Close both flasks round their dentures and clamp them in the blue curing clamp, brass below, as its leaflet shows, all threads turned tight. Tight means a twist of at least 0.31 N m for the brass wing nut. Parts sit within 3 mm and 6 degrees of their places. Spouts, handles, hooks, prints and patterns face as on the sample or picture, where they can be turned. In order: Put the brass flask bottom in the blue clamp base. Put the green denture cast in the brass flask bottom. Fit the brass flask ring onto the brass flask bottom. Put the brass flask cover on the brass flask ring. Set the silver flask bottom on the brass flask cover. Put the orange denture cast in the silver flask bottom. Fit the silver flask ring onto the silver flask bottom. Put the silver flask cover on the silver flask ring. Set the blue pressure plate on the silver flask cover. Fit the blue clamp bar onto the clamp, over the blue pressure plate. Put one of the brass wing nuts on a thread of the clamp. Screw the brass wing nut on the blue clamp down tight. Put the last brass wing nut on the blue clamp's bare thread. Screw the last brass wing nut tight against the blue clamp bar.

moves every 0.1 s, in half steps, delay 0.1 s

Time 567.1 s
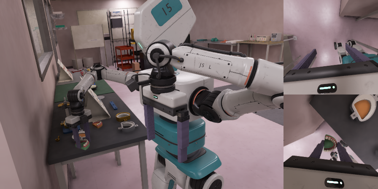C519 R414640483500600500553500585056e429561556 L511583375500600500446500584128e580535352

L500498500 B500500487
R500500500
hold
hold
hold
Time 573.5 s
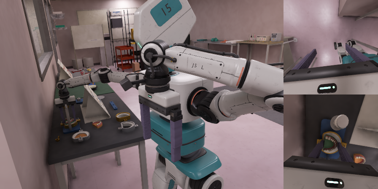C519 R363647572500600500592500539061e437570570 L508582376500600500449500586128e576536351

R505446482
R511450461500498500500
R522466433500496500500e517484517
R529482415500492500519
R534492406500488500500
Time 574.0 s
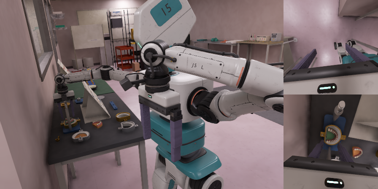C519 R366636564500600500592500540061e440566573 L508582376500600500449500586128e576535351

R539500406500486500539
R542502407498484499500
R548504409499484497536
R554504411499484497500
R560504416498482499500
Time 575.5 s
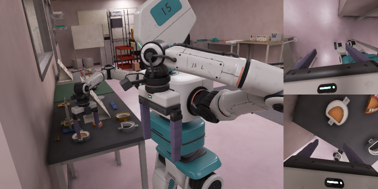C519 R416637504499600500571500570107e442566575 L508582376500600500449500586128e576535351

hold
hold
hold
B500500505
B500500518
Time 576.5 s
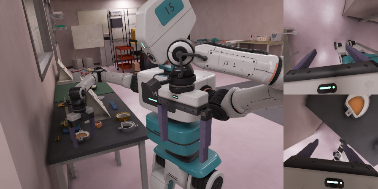C519 R416637481500600500558500581107e428565559 L526582373500600500435500576128e594536357

L500500500 B500500544
R499500502 B500500528
B499500512
R498500503 L497500500 B496500505
B491500509
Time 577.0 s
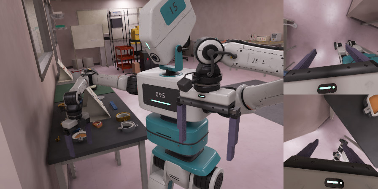C519 R416638467500600500548500588107e417565542 L538582372500600500426500568128e610536366

B484500518
R503498500 B478500527
R503498500 B472499534
R501500498 B466498540
L501498501 B460498547
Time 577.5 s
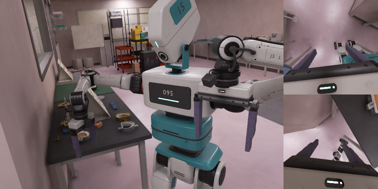C519 R425637464500600500539500592107e419566539 L555583381500600500420500560128e625535380

L503498503 B455498553
B451498558
L501500502 B448497563
R500500500 B444496567
B440496571
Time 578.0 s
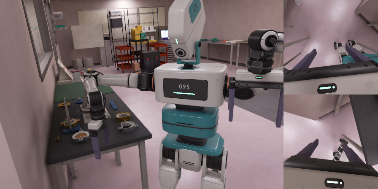C519 R447638460500600500518500598107e423565533 L592582408500600500409500541128e659536421

B437496575
B435495578
R500500500 B434495579
B433495580
B432495581
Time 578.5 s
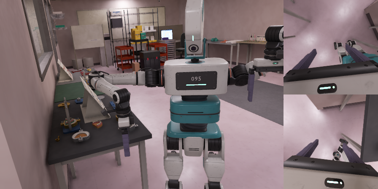C519 R476638463500600500488500599107e432565526 L630582457500600500401500512128e690536487

L501500502 B432495581
B433495580
B435495578
B437495576
B439496573
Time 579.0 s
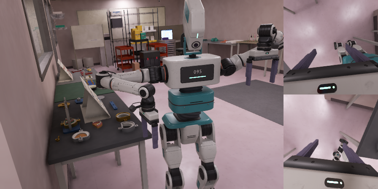C519 R503637476500600500458500591107e443565521 L653582517500600500402500481128e700536565

B441496570
B445497565
L498500498 B449497561
B454498555
B459498550
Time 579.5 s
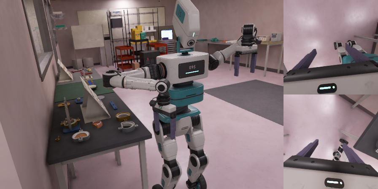C519 R523637492500600500436500577107e453565520 L656582570500600499410500457128e690536630

R498500499 B464498544
B469499537
B475500529
L501500498 B481500523
L502500496 B487500516
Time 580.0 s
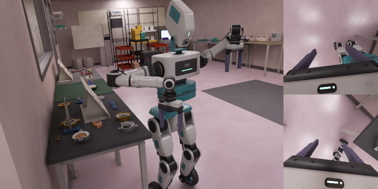C519 R531637503500600500426500567107e458565521 L652582600500600499417500444128e675536667

R498502499 L500500496 B493500508
hold
hold
hold
hold
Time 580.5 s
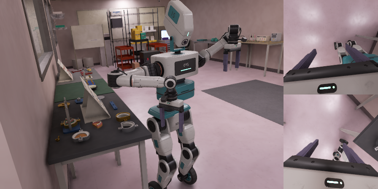C519 R532638505500600500424500565107e459566522 L651582604500600500418500442128e672535673

hold
B497500497
B489500490
B478500480
R497498503 L497498503 B466501469
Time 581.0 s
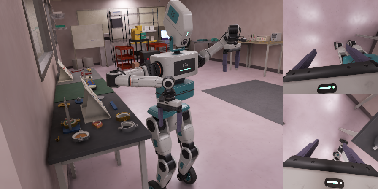C519 R528638507500600500426500567107e457566524 L649583604500600500417500444128e671535673

B455502460
R497498503 B447502453
B442503447
B438503443
R500500500 L500500500 B437503442
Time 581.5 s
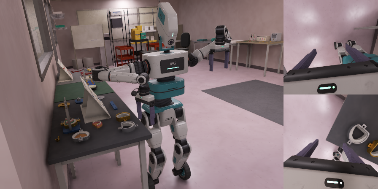C519 R493638537500600500439500579107e428566563 L629582611500600500409500459128e664535675

B438503443
B441503446
B446503451
B453503457
R502500498 B462502465
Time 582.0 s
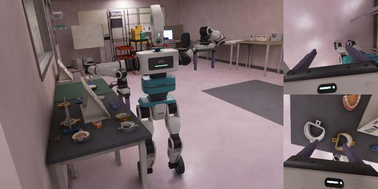C519 R459637580500600500456500590107e400566620 L608582624500600500402500479128e655535679

B473501475
B484500485
R504502496 L502502498
hold
hold
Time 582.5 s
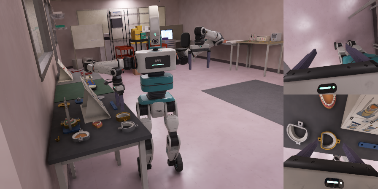C519 R451637595500600500462500593107e393566644 L602582629500600500401500486128e652535681

R498500500
hold
hold
hold
R506520498500498500500
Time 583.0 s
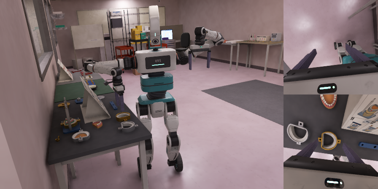C519 R451638594500600500462500593107e394566643 L602582628500600500401500486128e652535681

R512538498500496500500
R512544498500494500500
R510540498
R506524500500498500500
hold
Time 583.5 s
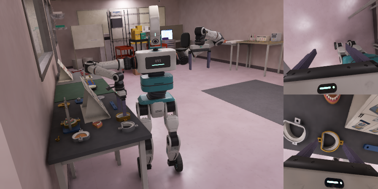C519 R453647594500600500459500591107e395567640 L602582628500600500401500486128e652535681

hold
hold
R500510500
R500522500
R500526500
R500522500
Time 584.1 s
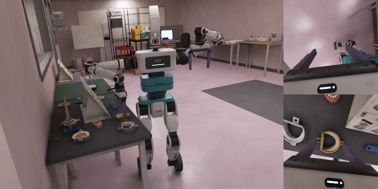C519 R453650594500600500459500591107e395568639 L602582628500600500401500486128e652535681

R500514500
hold
hold
R500498500500500500470
hold
R500500500
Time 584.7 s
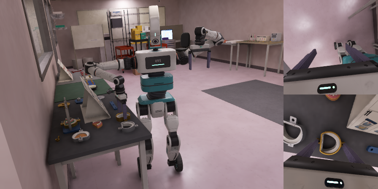C519 R453653594500600500459500591107e396568638 L602582628500600500401500486128e652535681

hold
hold
hold
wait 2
R500492500
R500480498
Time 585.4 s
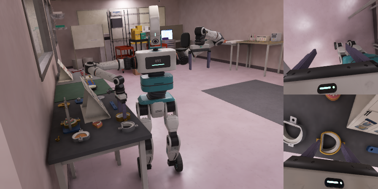C519 R453653594500600501459499591089e396568639 L602582628500600500401500486128e652536681

R494458488
R485442476
R471434457498508500500
R456436439498516500500
R448442429500522500500e506478492
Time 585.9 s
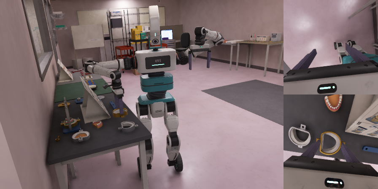C519 R448640587500600500463500593089e395566639 L602582628500600500401500486128e652535681

R446446427500526500500
R444446429498528500500
R440448435498532502500
R435448440498534502500
R433444444498534502500
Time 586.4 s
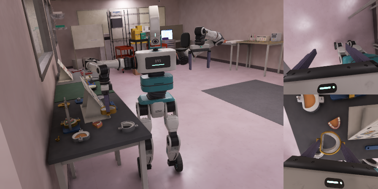C519 R432626568500600501490499599089e398562635 L602582628500600500401500486128e652536681

R427442452498536502500
R423442460498538500500
R419442474498540500500
R416444488500540502500
R414444500500540502500
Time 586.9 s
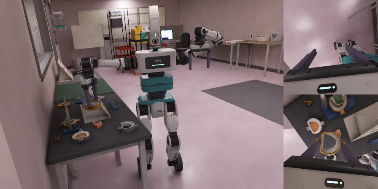C519 R411611557501600500526500597089e402558631 L602582628500600500401500486128e652536681

R412446510498540502500
R410450520498538502500e498478508
R411454528500538502500
R411458534500538502500
R413468540500538502500
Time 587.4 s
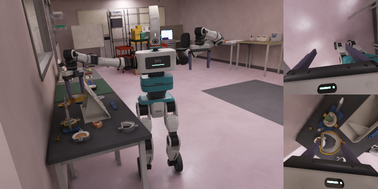C519 R386598562501600500560500580089e402553632 L602582628500600500401500486128e652536681

R415488542500536500500
R421512540500532500500
R443544529500530502500
R466572519502530502500
R482590510502528500500
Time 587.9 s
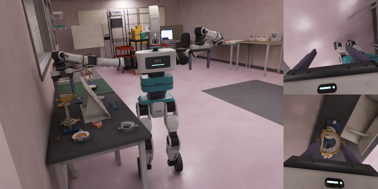C519 R366602571500600500583500556089e399554636 L602582628500600500401500486128e652536681

R492596504500524500500
R498596502500520500500
R502590502500514500500
R502568502
R500544502498502500500
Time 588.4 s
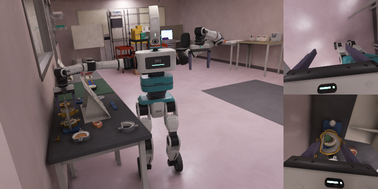C519 R364630572500600500592500539089e395565641 L602582628500600500401500486128e652536681

R500526500
R500514500500500500500
R502504500
hold
hold
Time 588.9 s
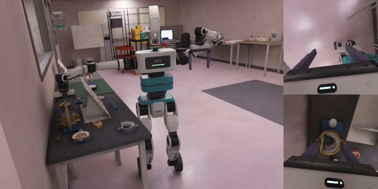C519 R364636572500600500592500539089e394567641 L602582628500600500401500486128e652536681

hold
hold
hold
R502494500
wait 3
R500498500
R500500502
R502502502
R502504502
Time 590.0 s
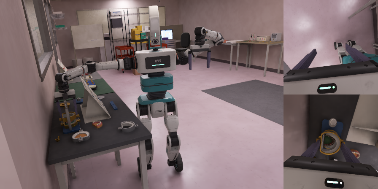C519 R364636572500600500592500539089e394567642 L602582628500600500401500486128e652536681

R500506502
R500506502
R500506502
R500506500
R500504500
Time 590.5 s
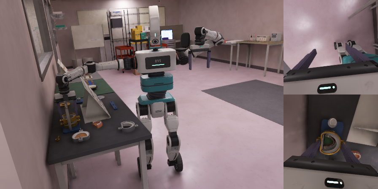C519 R364639573500600500592500539089e394568642 L602582628500600500401500486128e652536681

R502504500
R502506500
R500506500
R500506500
R502504500
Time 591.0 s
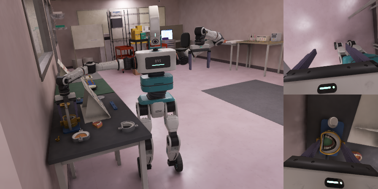C519 R364642573500600500592500539089e394569642 L602582628500600500401500486128e652536681

R502502500
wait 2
R500496500
hold
R500496500500500500500
hold
